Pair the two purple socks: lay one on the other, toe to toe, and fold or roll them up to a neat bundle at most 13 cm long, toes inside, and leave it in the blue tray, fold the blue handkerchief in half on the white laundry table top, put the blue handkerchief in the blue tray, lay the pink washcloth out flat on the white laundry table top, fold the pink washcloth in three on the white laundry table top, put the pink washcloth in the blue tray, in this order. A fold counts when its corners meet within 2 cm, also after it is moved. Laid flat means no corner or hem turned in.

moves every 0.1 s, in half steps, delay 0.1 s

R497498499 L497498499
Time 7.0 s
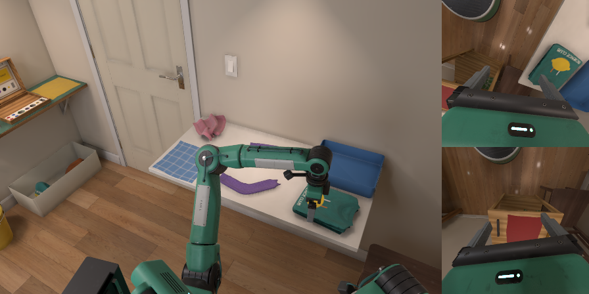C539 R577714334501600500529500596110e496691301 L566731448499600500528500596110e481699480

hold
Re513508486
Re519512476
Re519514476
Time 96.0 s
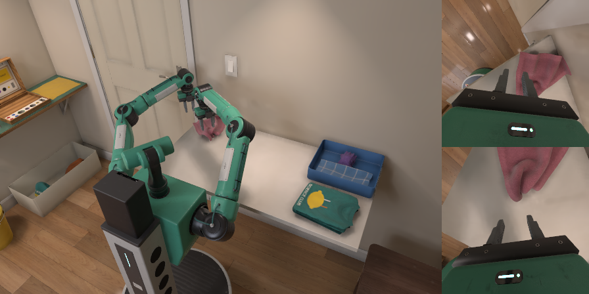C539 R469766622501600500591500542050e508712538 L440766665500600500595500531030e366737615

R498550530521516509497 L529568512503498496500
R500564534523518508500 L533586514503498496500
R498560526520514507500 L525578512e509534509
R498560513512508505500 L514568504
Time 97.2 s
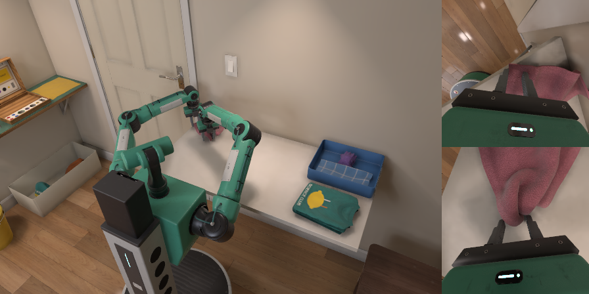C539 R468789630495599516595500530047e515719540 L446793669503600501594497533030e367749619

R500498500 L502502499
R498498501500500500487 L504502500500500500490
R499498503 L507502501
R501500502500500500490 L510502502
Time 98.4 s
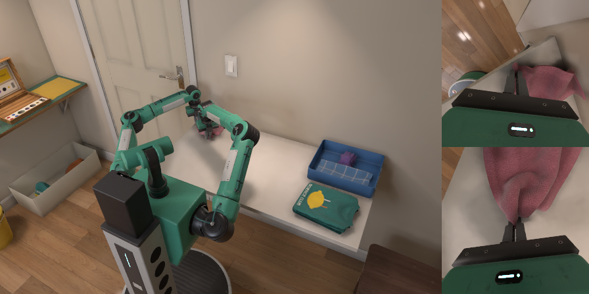C539 R468788631495598517595499530004e514719541 L449793669503600501594497533005e370749619

R511452474e509474479 L505440470e502470495
R513442470e511470474 L503428467e502462492
R517438468e517472473 L505424463
R524440469498500501500e521476471 L511428462500498500500
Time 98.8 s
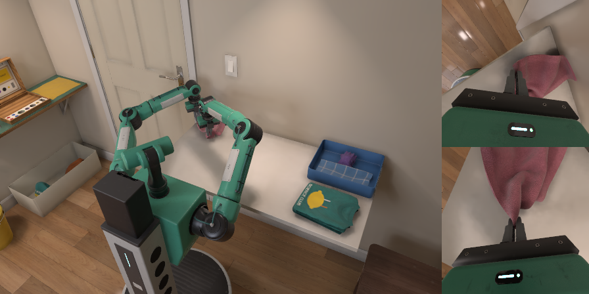C539 R470777625495598517595499530004e517712535 L450779663504600501594496533004e370742617

R539442468498498501500e526480472 L523432458500490500500
R554444469496496500500e530486471 L534436454501482502500
R572446468495496498500 L549440451499476503500
R582450467494494497500 L554442448498472501500
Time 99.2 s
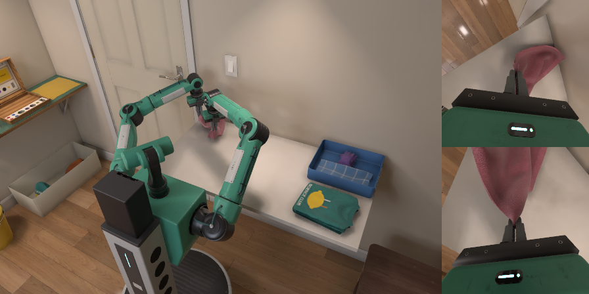C539 R482765619495599514595500532004e524708527 L457765654502600501590497543004e376734615

R585450468494494497500 L557446449500470500500
R583450469492494498500 L558444448500470500500e558466480
R583450469492494498500 L558446446498470501500e562464476
R586450470494494497500 L558444446500472500500e563466473
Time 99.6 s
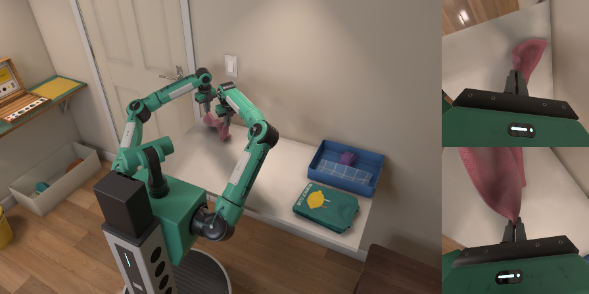C539 R498756614497599509593500536004e531706522 L468755645502600501580498560004e384729612

R588450469494494497500 L558446448500472500500e565470469
R585450468494494497500 L558444448500470500500e568468466
R583450469494494497500 L558446446500470500500e570470462
R583450469494494497500 L556446447500472500500e570472458
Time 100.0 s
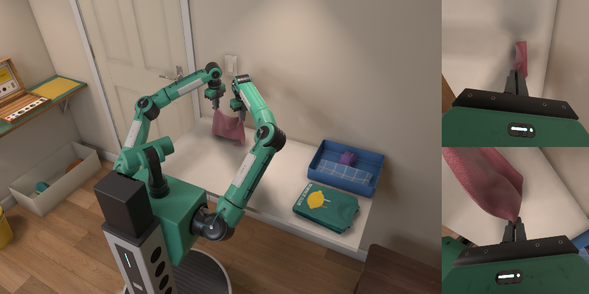C539 R519744607499600504591500541004e537705514 L483742633500600501563499577004e401719603

R583450469494494497500 L557446449500472500500
R580452471495496498500 L553448451500472500500
R549470481496498497500 L532468467500482500500
L509488488
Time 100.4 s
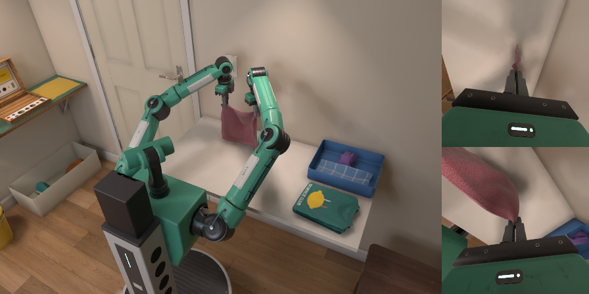C539 R535735601499600500590500543004e540705511 L494732623499600500548500587004e414715594

hold
hold
hold
hold
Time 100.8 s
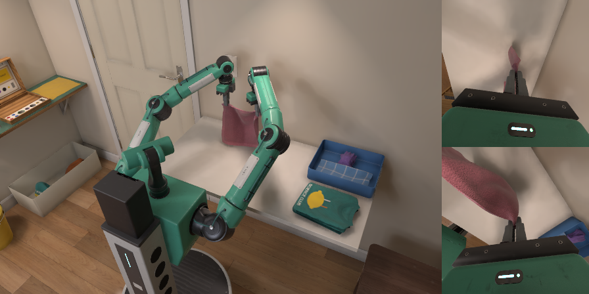C539 R534735601500600500590500544004e540705512 L494732624500600500548500588004e414715594

hold
hold
hold
hold
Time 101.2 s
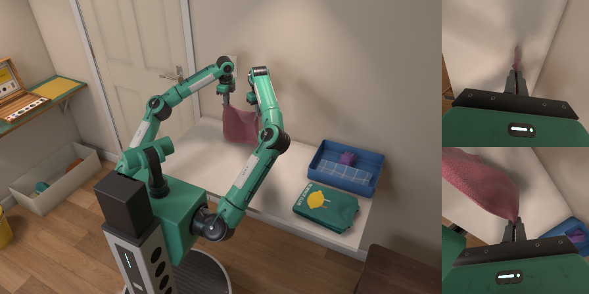C539 R534735601500600500590500544004e540705511 L494732624500600500548500588004e414715594

hold
hold
hold
hold
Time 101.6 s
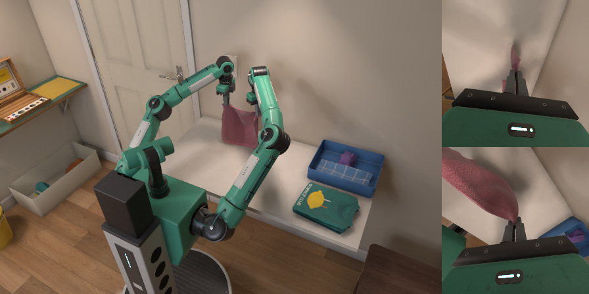C539 R534735601500600500590500544004e540705512 L494732624500600500548500588004e414715594

hold
hold
hold
hold
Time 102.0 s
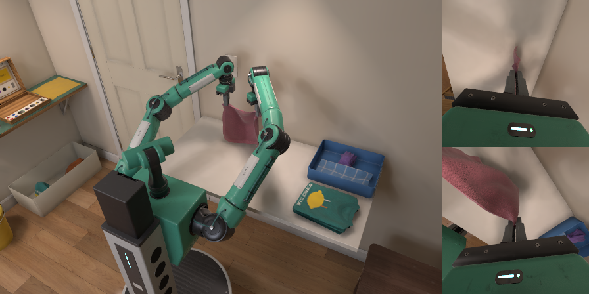C539 R534735601500600500590500544004e540705512 L494732624500600500548500588004e414715594

hold
hold
hold
hold
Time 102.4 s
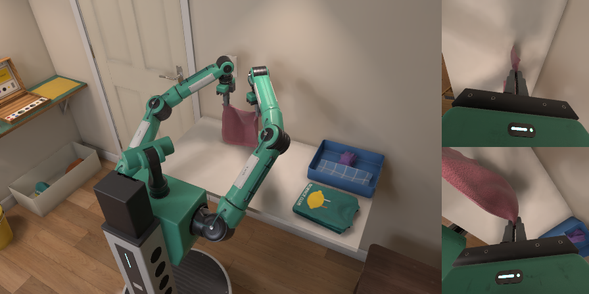C539 R534735601500600500590500544004e540705512 L494732624500600500548500588004e414715594

hold
hold
hold
hold
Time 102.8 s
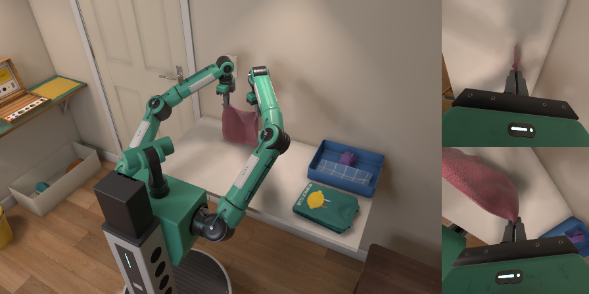C539 R534735601500600500590500544004e540705512 L494732624500600500548500588004e414715594

hold
hold
hold
hold
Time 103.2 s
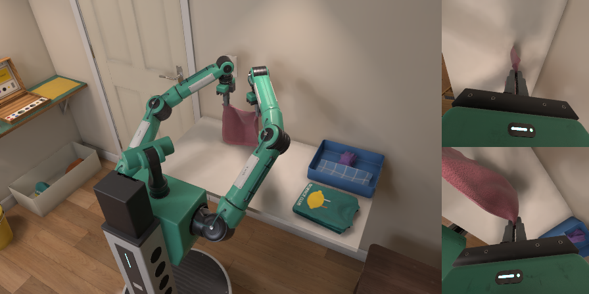C539 R534735601500600500590500544004e540705512 L494732624500600500548500588004e414715594

hold
hold
hold
hold
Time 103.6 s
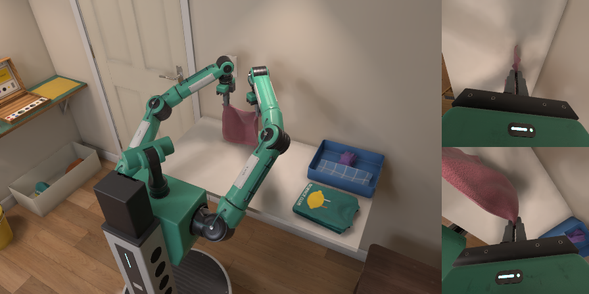C539 R534735601500600500590500544004e540705512 L494732624500600500548500588004e414715594

hold
hold
hold
hold
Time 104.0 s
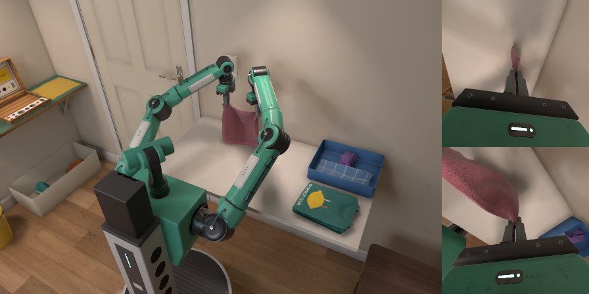C539 R534735601500600500590500544004e540705512 L494732624500600500548500588004e414715594

hold
hold
hold
hold
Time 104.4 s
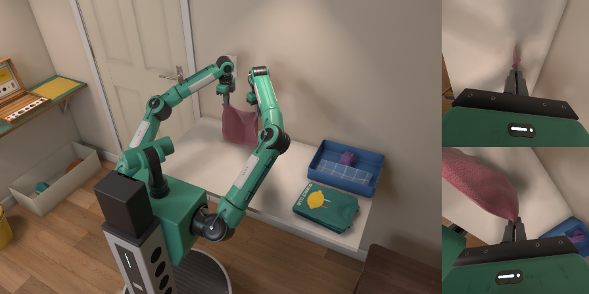C539 R534735601500600500590500544004e540705512 L494732624500600500548500588004e414715594

hold
hold
hold
hold
